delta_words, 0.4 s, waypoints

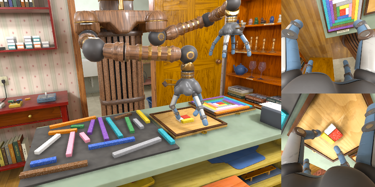R 206 366 888, 0 100 0, 94 0 35, 71, tips 0 -46 179, 137 0 165, 0 45 179, -137 0 165. L 533 121 1233, 0 100 0, -59 0 -81, 195, tips 0 110 179, 110 0 179, 0 -110 179, -110 0 179. Camera 418, -1 27 96, 100 4 0

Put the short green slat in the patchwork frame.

R left 52 up 22 near 2 tipaway 1 cw 2 open 1t500500500i509500493m500501500r492500493 L right 0
